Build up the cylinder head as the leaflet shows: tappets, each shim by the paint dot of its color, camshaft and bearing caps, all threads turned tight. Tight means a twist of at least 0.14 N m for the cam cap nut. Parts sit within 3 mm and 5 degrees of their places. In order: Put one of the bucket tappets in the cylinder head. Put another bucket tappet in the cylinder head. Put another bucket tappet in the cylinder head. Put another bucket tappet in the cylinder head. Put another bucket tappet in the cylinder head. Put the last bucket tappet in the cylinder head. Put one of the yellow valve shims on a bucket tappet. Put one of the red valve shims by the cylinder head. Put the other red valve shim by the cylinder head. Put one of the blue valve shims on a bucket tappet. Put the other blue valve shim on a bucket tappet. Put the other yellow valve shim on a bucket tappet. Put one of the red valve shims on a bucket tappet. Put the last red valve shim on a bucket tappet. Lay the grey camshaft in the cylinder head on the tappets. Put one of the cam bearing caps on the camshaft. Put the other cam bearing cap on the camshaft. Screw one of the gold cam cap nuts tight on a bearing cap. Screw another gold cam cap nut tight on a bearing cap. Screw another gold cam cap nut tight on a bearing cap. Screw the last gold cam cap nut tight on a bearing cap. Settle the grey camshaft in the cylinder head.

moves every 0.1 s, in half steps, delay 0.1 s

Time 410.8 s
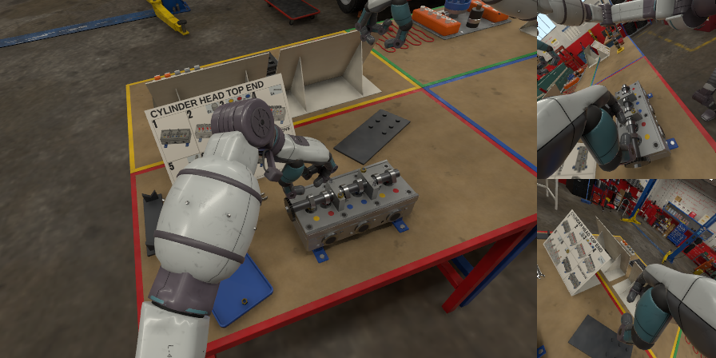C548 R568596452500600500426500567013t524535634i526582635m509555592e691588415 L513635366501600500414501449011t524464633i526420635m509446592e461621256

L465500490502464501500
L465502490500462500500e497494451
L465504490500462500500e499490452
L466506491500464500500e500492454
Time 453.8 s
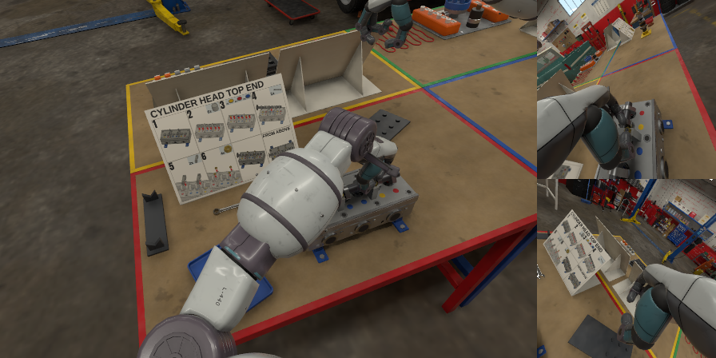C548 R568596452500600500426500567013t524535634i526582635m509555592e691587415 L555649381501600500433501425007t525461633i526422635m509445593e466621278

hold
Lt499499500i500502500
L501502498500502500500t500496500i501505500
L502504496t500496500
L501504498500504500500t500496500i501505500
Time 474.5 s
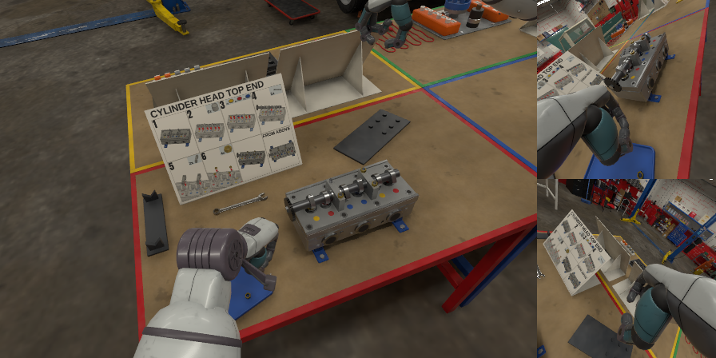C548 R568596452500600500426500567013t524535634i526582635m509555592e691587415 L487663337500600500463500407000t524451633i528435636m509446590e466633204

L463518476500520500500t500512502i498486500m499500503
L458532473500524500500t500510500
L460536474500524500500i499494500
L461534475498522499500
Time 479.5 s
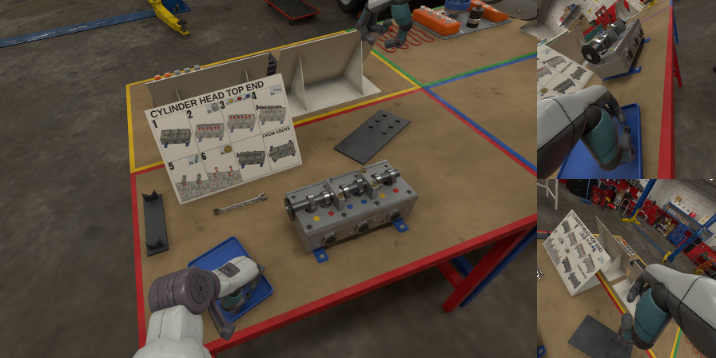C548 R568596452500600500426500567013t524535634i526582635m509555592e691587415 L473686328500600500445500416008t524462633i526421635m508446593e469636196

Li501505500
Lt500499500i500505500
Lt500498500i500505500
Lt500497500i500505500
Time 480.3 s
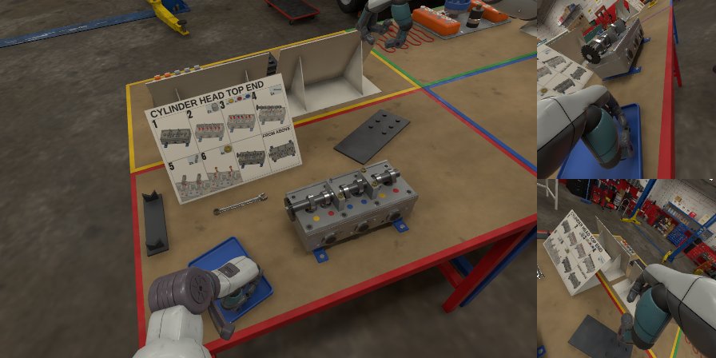C548 R568596452500600500426500567013t524535634i526582635m509555592e691587415 L473686328500600500445500416000t524458633i527429635m508446591e469636196

L504476502m500500496
L511456508m500500496
L522440519t500497499i500503499m500500496
L528436524m500500496
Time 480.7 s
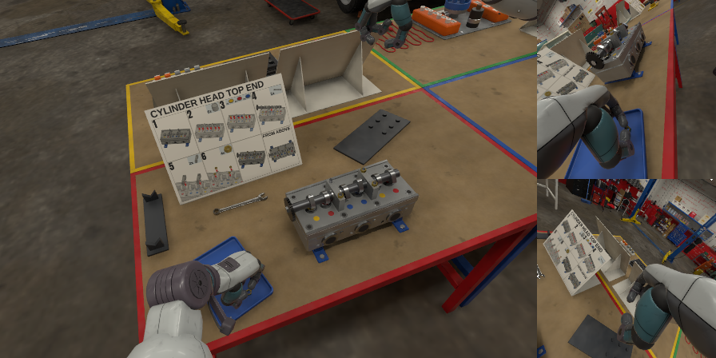C548 R568596452500600500426500567013t524535634i526582635m509555592e691587415 L475680329500600500445500416000t525457632i528429635m509446587e468636197

L530444525498498499500m500500496
L529448527498492499500m500500496
L532450529500484500500t500498500i500502500m500499498
L538446534500476500500m500499500e490486527
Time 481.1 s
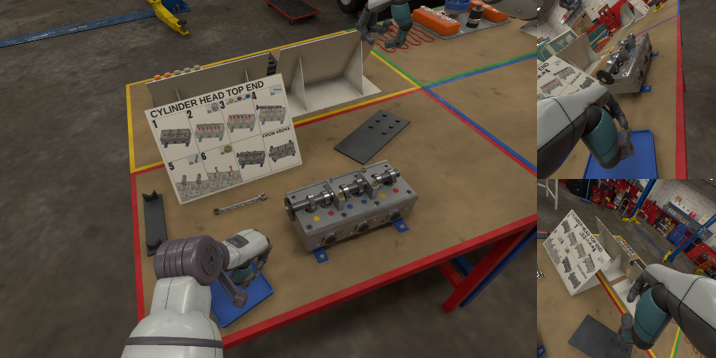C548 R568596452500600500426500567013t524535634i526582635m509555592e691587415 L481667335500600500449500414000t524457633i527430635m509446582e466635203

L547440544500468500500m500499502
L550438550500464500500
L551442553500466500500t501497499
L545452547502470501500i501503498
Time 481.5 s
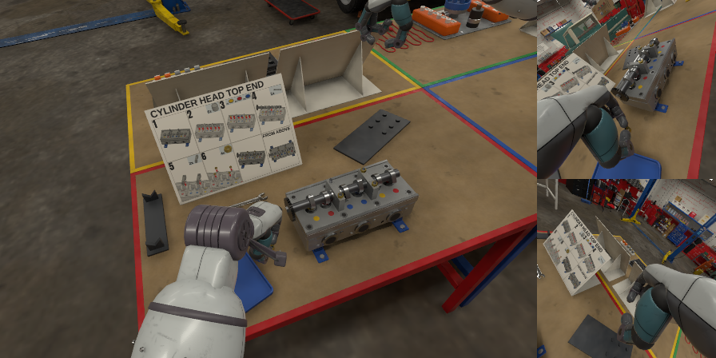C548 R568596452500600500426500567013t524535634i526582635m509555592e691588415 L493653346500600499474499403000t524457633i527430636m509445583e462632216

L537462541502474501500t501497498m500500498
L538466539502476501500i501504498
L543466546500474500500t500496498m500499497e491482568
L552468555500470500500t500495498m500499497e493478585
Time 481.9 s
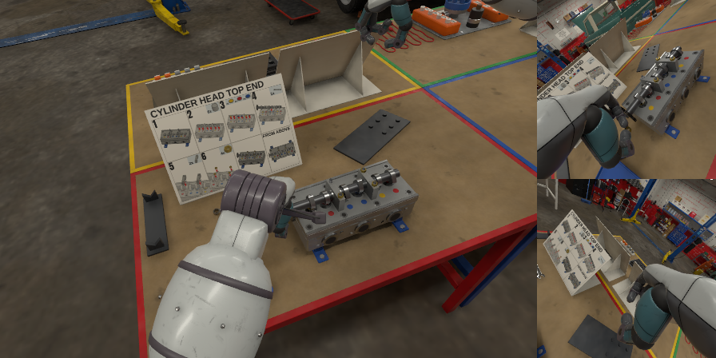C548 R568596452500600500426500567013t524535634i526582635m509555592e691588415 L501645355500600499494499400000t525457633i528430635m509445581e460630229

L561470565500466500500e497476603
L562476565502464501500e501478607
L558486561501468503500e506480603
L551496553499472502500e508482591
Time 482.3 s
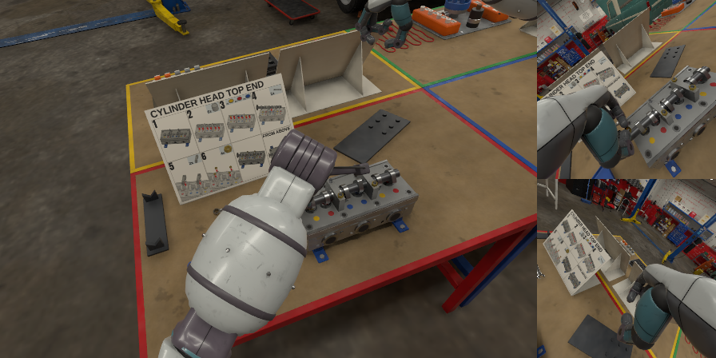C548 R568596452500600500426500567013t524535634i526582635m509555592e691587415 L513640367501600499517499401000t524457633i527430636m509444579e460626246

L545502547502476501500
L544508544502476501500
L547512548500474500500
L543520543499478502500
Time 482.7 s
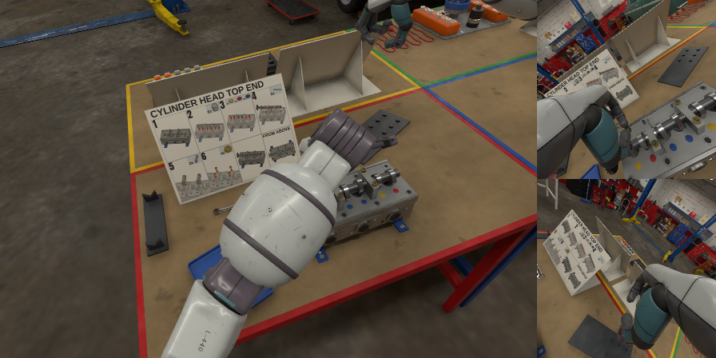C548 R568596452500600500426500567013t524535634i526582635m509555592e691588415 L523640378501600500536499407000t524457633i527430636m509444579e462623265

L530528530
L513524514502496501500
L503512504
hold
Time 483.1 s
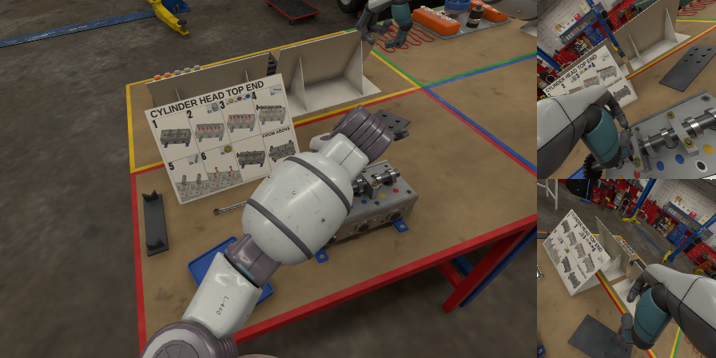C548 R568596452500600500426500567013t524535634i526582635m509555592e691588415 L528645384500600500544500410000t524457633i527430636m509444579e465624277

hold
hold
hold
hold
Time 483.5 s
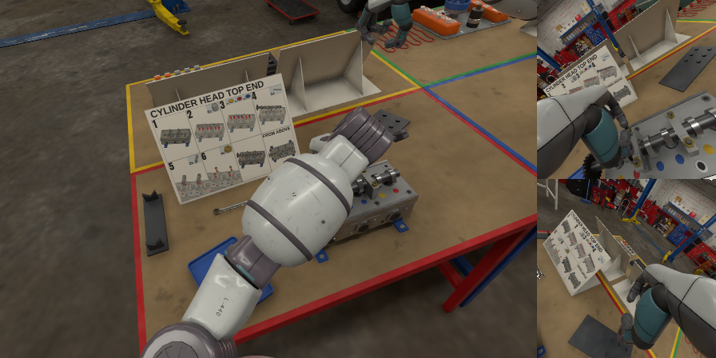C548 R568596452500600500426500567013t524535634i526582635m509555592e691588415 L528645384500600500543500410000t524457633i527430636m509444579e465624277

L499500497
hold
L501502498
L501506498e501494498
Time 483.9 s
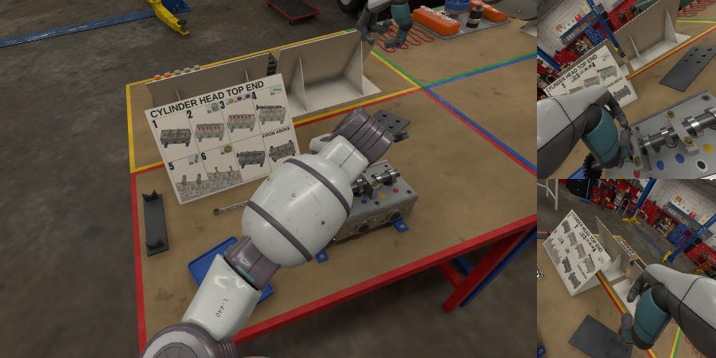C548 R568596452500600500426500567013t524535634i526582635m509555592e691588415 L528646383500600500543500410000t524457633i527430636m509444579e465624276

L500506500499500502500
L500506500
L500506500
L500506500
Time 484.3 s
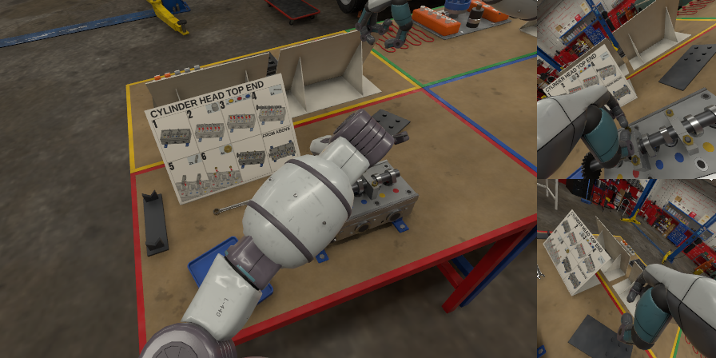C548 R568596452500600500426500567013t524535634i526582635m509555592e691587415 L528647383500600500543500410000t524457633i527430636m509444579e465624276

L500506500
L500506500t501497499m500500501
L500500500
hold
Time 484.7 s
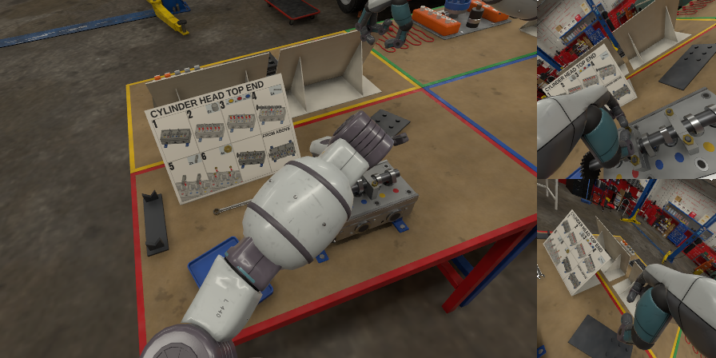C548 R568596452500600500426500567013t524535634i526582635m509555592e691587415 L528647383500600500543500410000t524456633i527430636m509444579e465624276

hold
hold
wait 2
L502500501500534500500t501498499i500503498m500501502
L503500504501568498500i500503499m500501503
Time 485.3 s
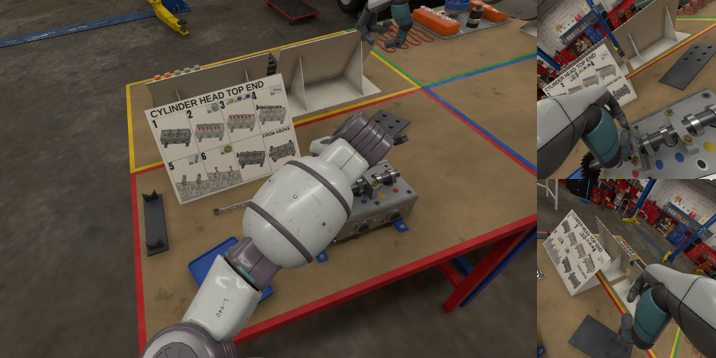C548 R568596452500600500426500567013t524535634i526582635m509555592e691587415 L528647384499600499534500406000t524457633i527430636m509444580e464625274

L501500503501578498500m500501504
L501500503501578498500t500497499m500500502e493522471
L501502503501580498500i501504498
L501500503501574498500t500496499m500500499
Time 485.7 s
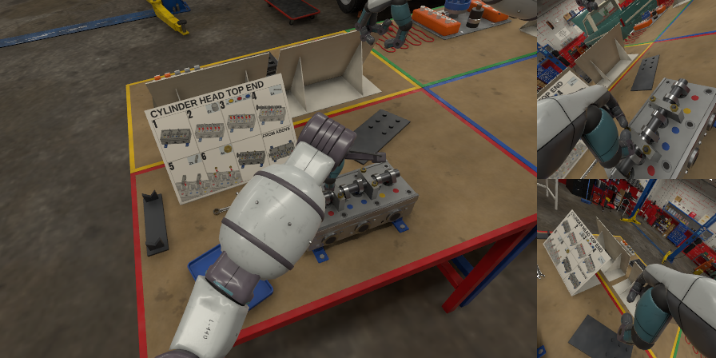C548 R568596452500600500426500567013t524535634i526582635m509555592e691587415 L529647384499600499483499401000t525457633i527429636m509445584e463629269

L501500503501546498500t501496498i501505497m500500498
Lm500499497
Lm500499497
L500500500499500497500t500497498i500503498
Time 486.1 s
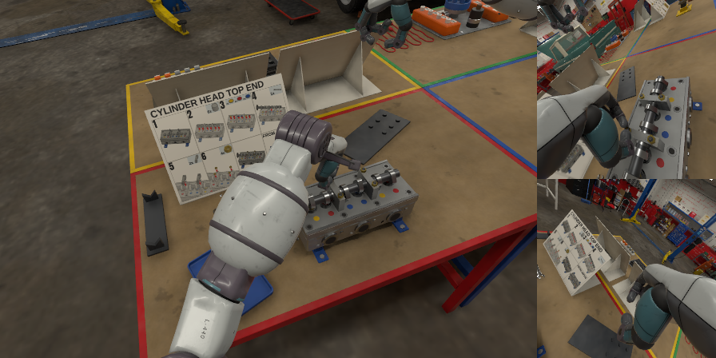C548 R568596452500600500426500567013t524535634i526582635m509555592e691588415 L529647385500600500456500410000t525457634i527430636m509444581e463633269

Lt500498499i500502499m500501501
L500500500500500500500m500501503
hold
L500504500500502500500t500499500i500501500m500499499
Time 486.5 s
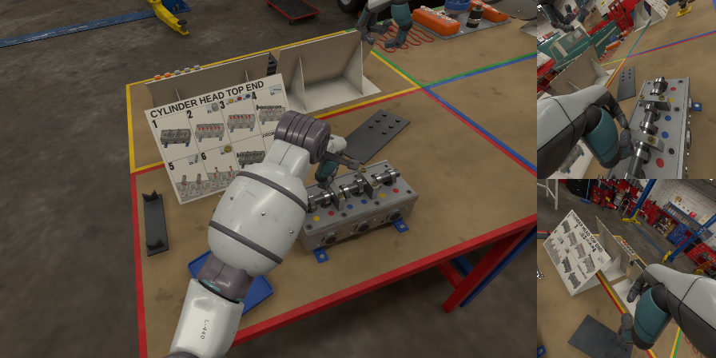C548 R568596452500600500426500567013t524535634i526582635m509555592e691588415 L529647385500600500456500410000t525457633i527430636m509445582e463633269

L500508500500504500500t500501500i500499500
L500508500499506502500
L499506497t500502500i500498500m500500499
L492506485500498500500
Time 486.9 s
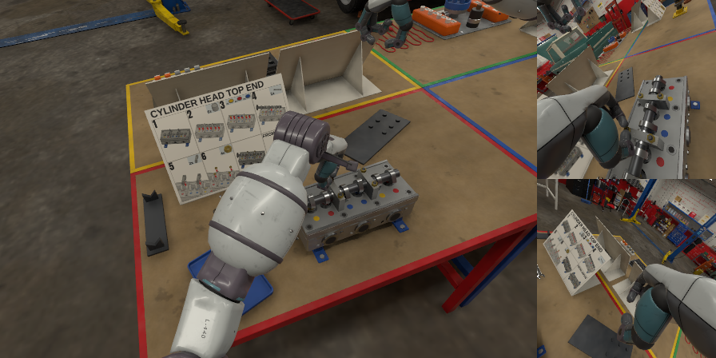C548 R568596452500600500426500567013t524535634i526582635m509555592e691588415 L529648385500600500453500412001t525458633i527428635m509444580e463634270

L489506474500494500500t500504500i499497500
L505504473i499497500
L523506483t500502500i500501499e498494495
L528506506i501505498
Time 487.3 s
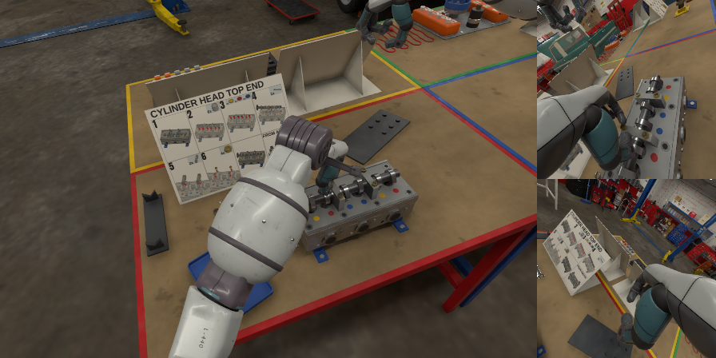C548 R568596453500600500426500567013t524535634i526582635m509555592e691588415 L530649381500600500456500410009t525461633i526420637m509444580e463634267

L522500530
L502502538i500500499m500501506
L480500532i500499500m500501509
L464500519m500501509
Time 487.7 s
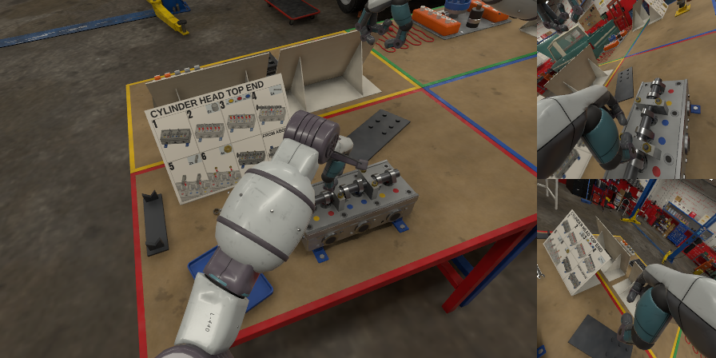C548 R568596452500600500426500567013t524535634i526582635m509555592e691587415 L532648386500600499456499410011t528465634i526423635m509445585e464633272

L458504511t495495499
L463506493t494493497
L476504473t498496499
L499498463t500499500m500500502
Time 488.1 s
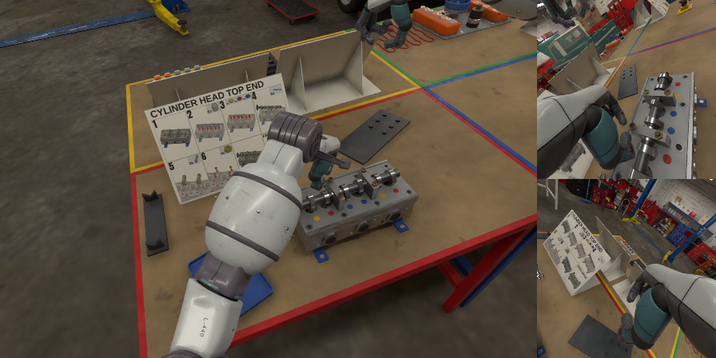C548 R568596453500600500426500567013t524535634i526582635m509555592e691587415 L524649385500600500456499410005t523460633i526423635m509446590e463634268

L523496467t501501500e494494478
L534498480t501501500m500500502
L542502489i501506498
L536500508i501509497
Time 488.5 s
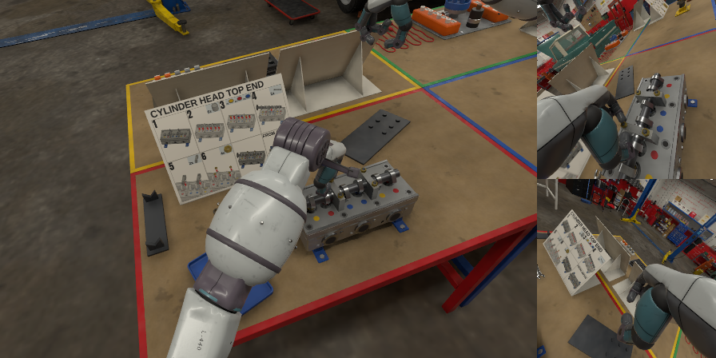C548 R568596453500600500426500567013t524535634i526582635m509555592e691588415 L530649381500600500456499410007t524461633i526420636m509446592e463633266

L523498528i501505498
L499502536i500501500
L478504532i500499500
L465502522i500498501
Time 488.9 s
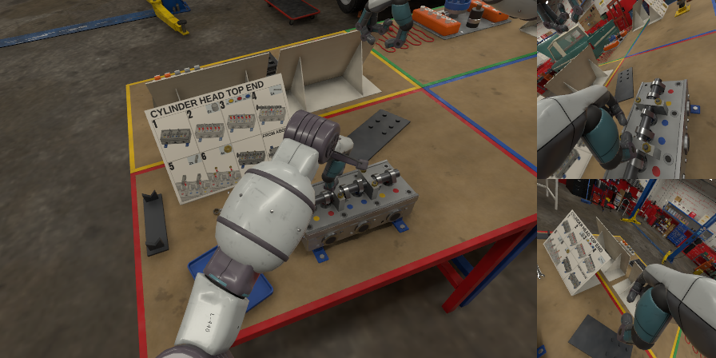C548 R568596452500600500426500567013t524535634i526582635m509555592e691588415 L532648386500600499456499410008t530463634i526424635m509446592e464633272

L456504515
L454506496t490495499e493500471
L468508476t492494498e489498458
L497500464t499499500m500500501
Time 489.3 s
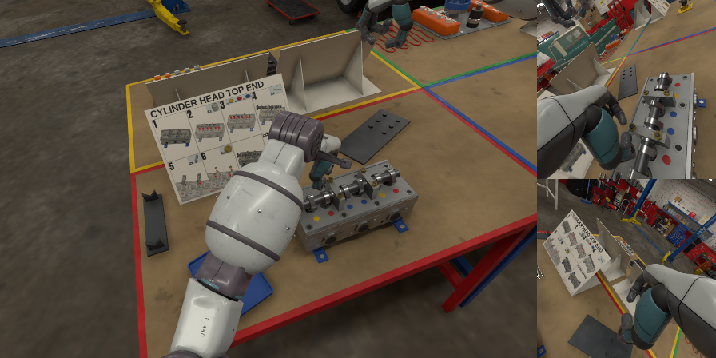C548 R568596453500600500426500567013t524535634i526582635m509555592e691587415 L525649386500600500456499410006t524461633i527423635m509446592e464634270

L524496468
L539496478500500500500
L553500486i501506497
L563500502i502508496
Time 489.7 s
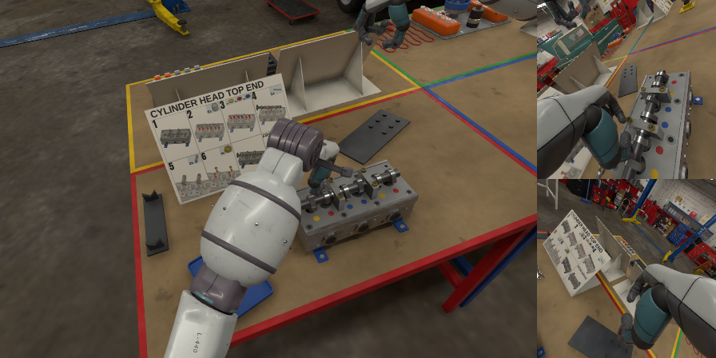C548 R566597453500600500425500567013t524535634i526582635m509555592e690588415 L526649382500600500459500409010t524460633i525414639m509446593e462633265

L556498519i502512495
L513496527
L478504529i500501500
L458506523i499498501
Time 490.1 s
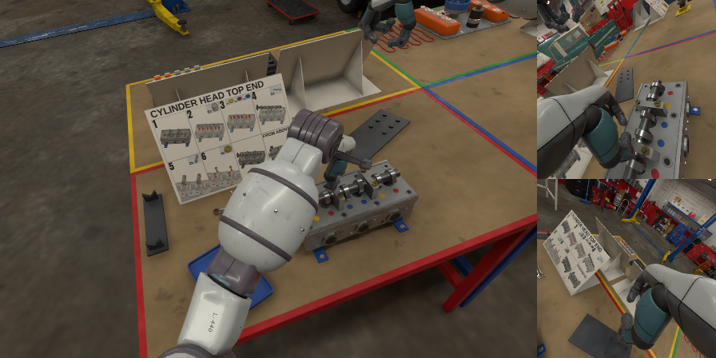C548 R570595452499600500426499567013t524535634i526582635m509555592e691588415 L533648386499600500456499410005t526461633i527425634m509446593e464633272

L453508516
L454508496t492501501e493500471
L458508477t487502501
L472508471t484505501
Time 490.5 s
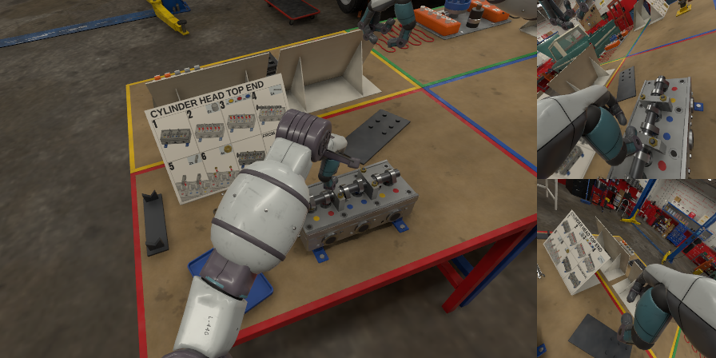C548 R570595452499600500426499567013t524535634i526582635m509555592e691587415 L528648385499600500456499410004t536459634i526423635m509446593e464633271

L508506473t492501499
L534498480t498500499
L548498487t501499500
L547500505i502508498
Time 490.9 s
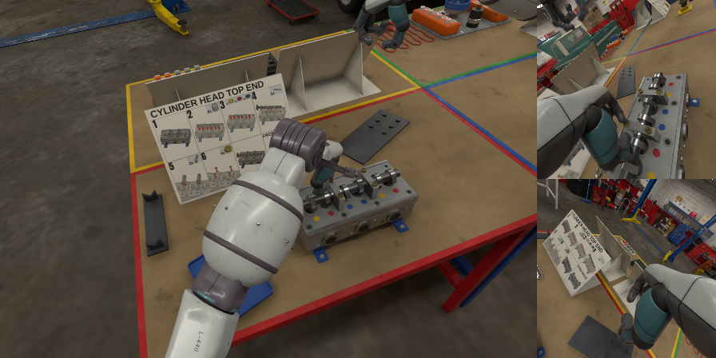C548 R568596453500600500426500567013t524535634i526582635m509555592e690587415 L530649381500600500457500410008t523461633i526419636m509446593e463634266

L524498527t501500500i501506498
L497502535i500501500
L477504531e504496514
L465502522e500496500
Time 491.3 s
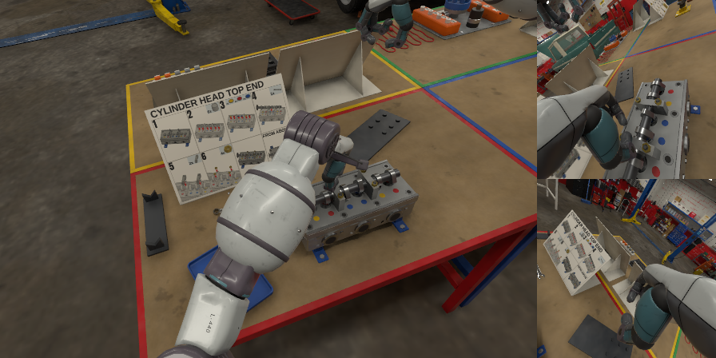C548 R568596452500600500425500567013t524535634i526582635m509555592e691587415 L532649386500600499456499410008t530463633i526424635m509446593e464633272

L456504515i500499500e497500489
L454506496t490495499
L470506475t495495499
L498500465t499499500
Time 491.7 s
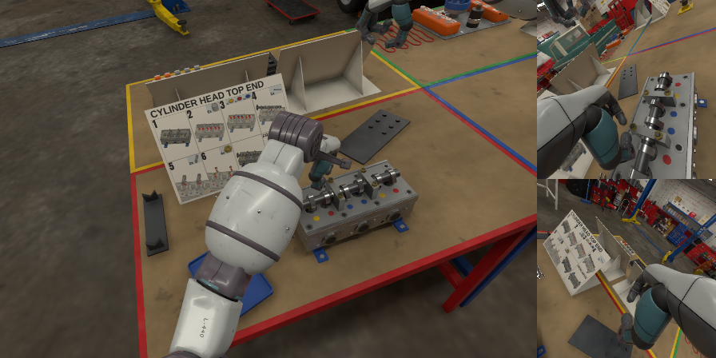C548 R568596453500600500426500567013t524535634i526582635m509555592e691587415 L524649386500600500456500410006t524461633i526423635m509446593e463633269

L524496468t501500500
L537496477
L543502487i501505499
L535504510i501508498
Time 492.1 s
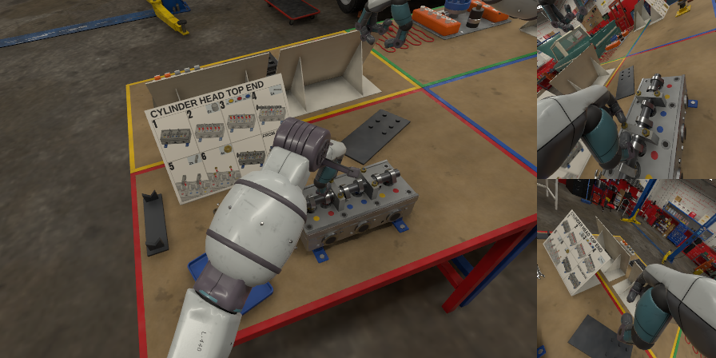C548 R568596453500600500426500567013t524535634i526582635m509555592e691587415 L529649381500600500456500410008t524460633i525418637m509446593e462633266

L522500530
L499500536i500501500
L479502530i500499500e504496514
L464502521e499496497
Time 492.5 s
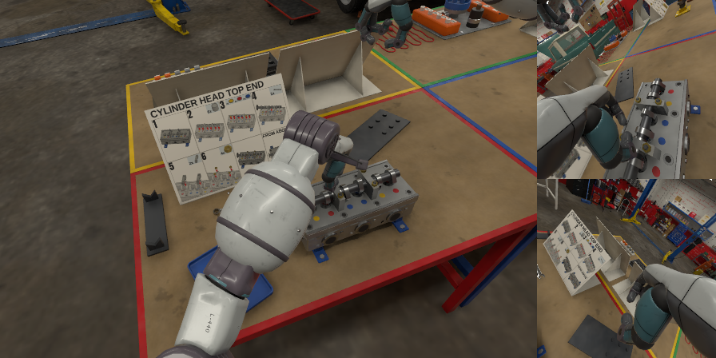C548 R568596452500600500426500567013t524535634i526582635m509555592e691587415 L532649386500600499456499410007t528462634i526424635m509446593e464634272

L456504515
L453506495t489497498
L465506477t491495497
L497502467t498499499
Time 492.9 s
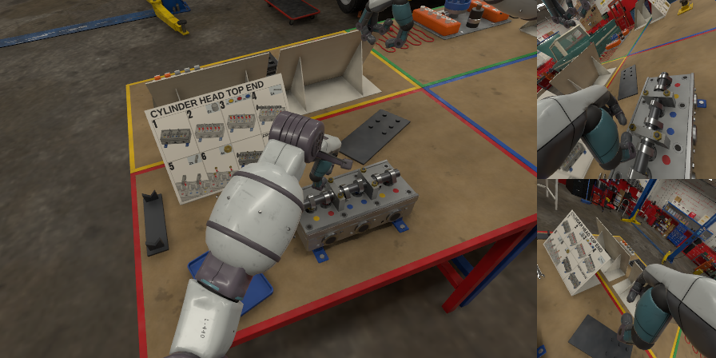C548 R568596453500600500426500567013t524535634i526582635m509555592e691587415 L525649386500600500456500410006t524461633i526423635m509446593e464633269

L524496468t501500500
L536496479
L544502490
L536504508i501508498
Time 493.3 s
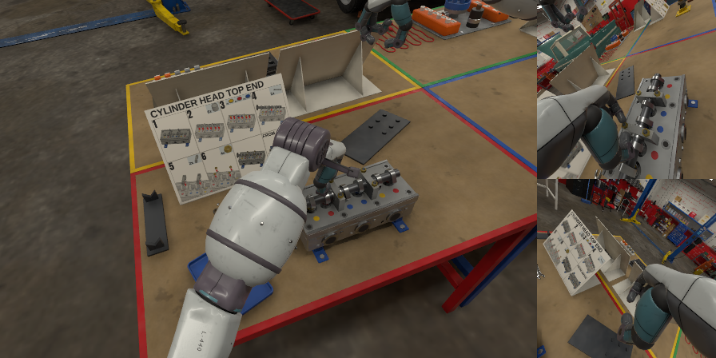C548 R568596452500600500426500567013t524535634i526582635m509555592e691587415 L529649381500600500456500410008t524461633i526418637m509446593e462634266

L521500529
L499500536i500501500e508494532
L479502530i500499500e501494510
L464500519t498499500
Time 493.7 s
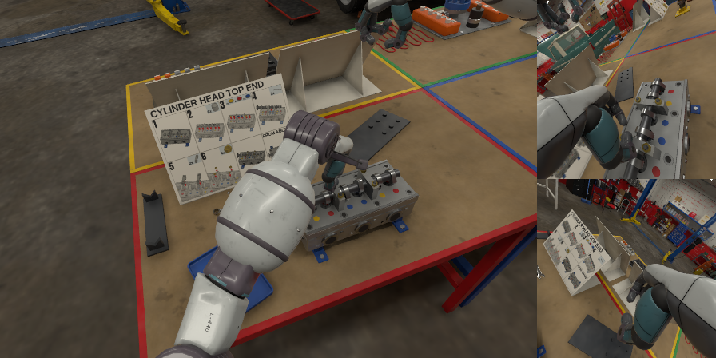C548 R568596452500600500426500567013t524535634i526582635m509555592e691587415 L532649386500600499456499410008t530463634i526424635m509446593e464633272

L454502514
L453504495t489497499
L465506477t490494498
L497504467t498499499
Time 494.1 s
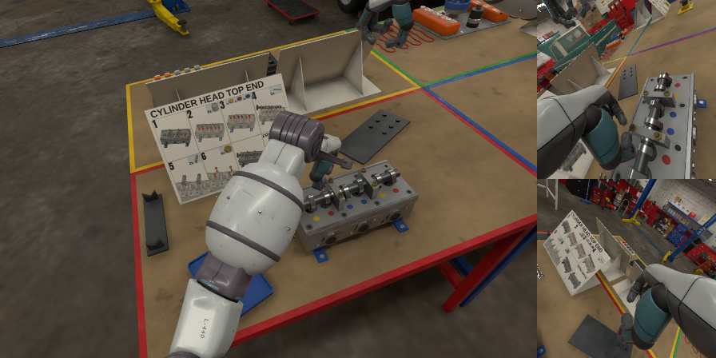C548 R568596452500600500426500567013t524535634i526582635m509555592e691587415 L525649386500600500456500410006t524461633i526423635m509446593e463633269

L522496471t501500500
L527496496
L524500515
L513502514i501505498
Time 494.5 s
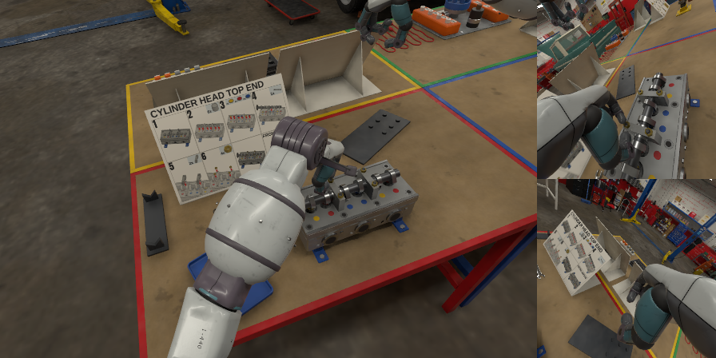C548 R568596452500600500426500567013t524535634i526582635m509555592e691587415 L528649383500600500456500410007t524460633i526421636m509446593e463634266

L503500506i500502500
hold
Li500499500
L499500497
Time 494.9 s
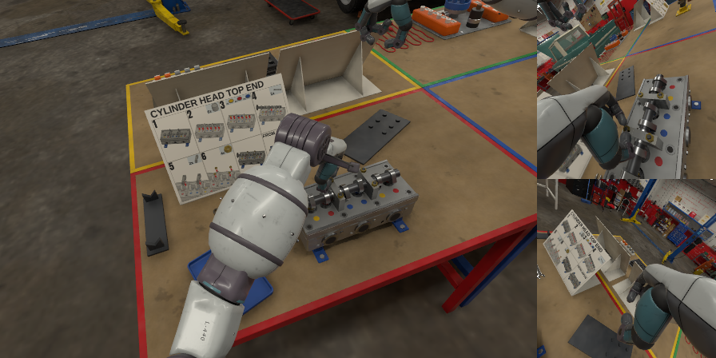C548 R568596452500600500426500567013t524535634i526582635m509555592e691587415 L529649384500600500456500410006t524461633i526423635m509446593e463634269

L493502487
L492502477
L507502479
L525502488i500504500e497494496
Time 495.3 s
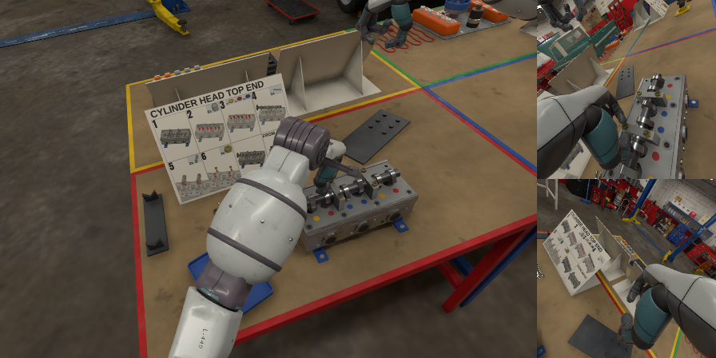C548 R568596453500600500426500567013t524535634i526582635m509555592e691587415 L528649382500600500456500410008t524460633i526418636m509446593e463634266

L529504509i501507499
L522500530
L501502537i500501500
L479500530i500499500
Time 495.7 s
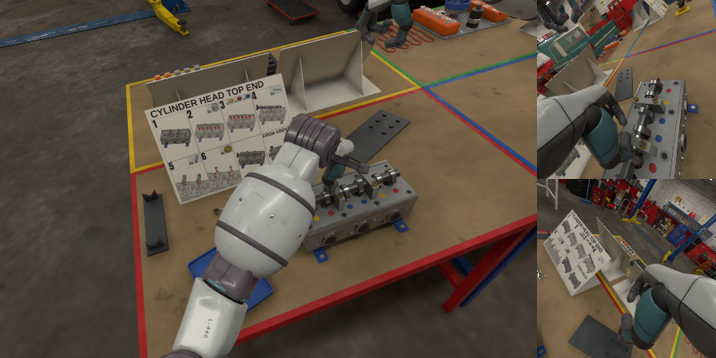C548 R568596452500600500426500567013t524535634i526582635m509555592e691587415 L533649385500600500456499410007t526462633i527424635m509446593e464633272

L464500519
L454504514
L453506495t493496498
L470506475t494495498
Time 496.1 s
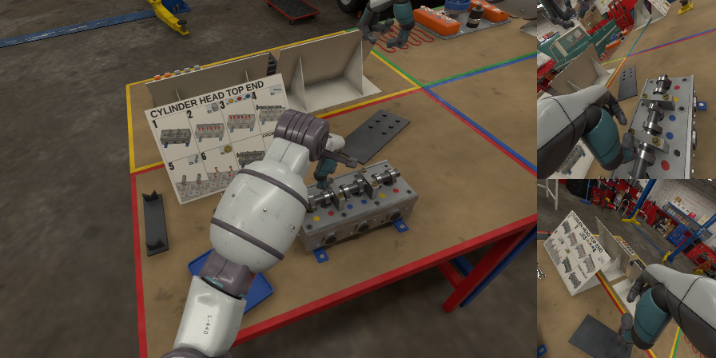C548 R568596452500600500426500567013t524535634i526582635m509555592e691587415 L525649387500600500456500410007t525461633i527423635m509446593e463634270

L498500465t499499500
L524496468e496494482
L539498478e499492497
L553502486i501506497
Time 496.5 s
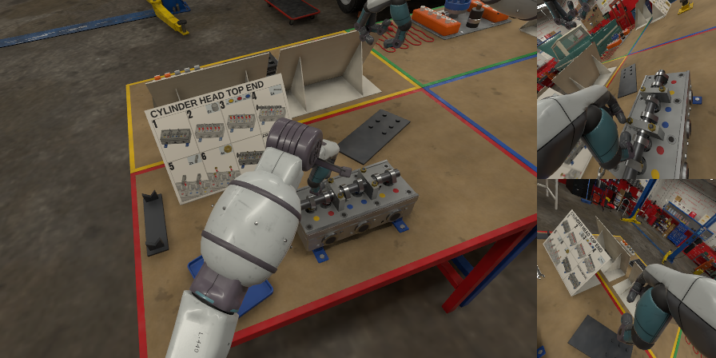C548 R567596453500600500425500567013t524535634i526582635m509555592e690587415 L524649382499600501459500409009t524460633i525417638m509446593e462633265

L563502502i502508497
L567502515i502509496
L532498524i502511496
L485498528i500502499
